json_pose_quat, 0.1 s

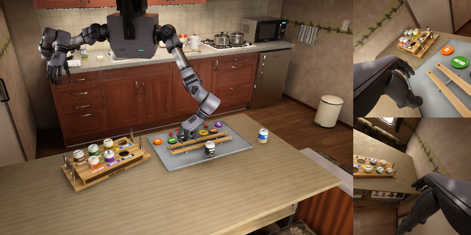R 394 -303 1190, 0 0 -100, 100 0 0, 96, tips 15 -12 123, 26 105 124, 5 106 125, -16 106 122, -40 102 103. L 554 399 962, 0 0 -100, -42 91 0, 59, tips 15 -10 124, 24 -84 125, 5 -84 126, -11 -40 66, -27 -37 59. Base. Camera 1635 467 1673, -87 -10 -48, -12 99 1
{"right": {"position": [0.394, -0.303, 1.190], "rotation": [0.000, -0.707, -0.707, 0.001], "gripper": 0.096, "thumb": [0.015, -0.012, 0.123], "index": [0.026, 0.105, 0.124], "middle": [0.005, 0.106, 0.125], "ring": [-0.016, 0.106, 0.122], "little": [-0.040, 0.102, 0.103]}, "left": {"position": [0.554, 0.399, 0.962], "rotation": [0.001, 0.217, -0.976, 0.000], "gripper": 0.059, "thumb": [0.015, -0.010, 0.124], "index": [0.024, -0.084, 0.125], "middle": [0.005, -0.084, 0.126], "ring": [-0.011, -0.040, 0.066], "little": [-0.027, -0.037, 0.059]}, "base": [0.000, 0.000, 0.000]}

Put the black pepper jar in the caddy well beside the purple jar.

{"right": {"position": [0.394, -0.304, 1.191], "rotation": [0.000, -0.707, -0.707, 0.000]}, "left": {"position": [0.554, 0.397, 0.962], "little": [-0.027, -0.038, 0.059]}, "base": [-0.006, 0.013, 0.023]}
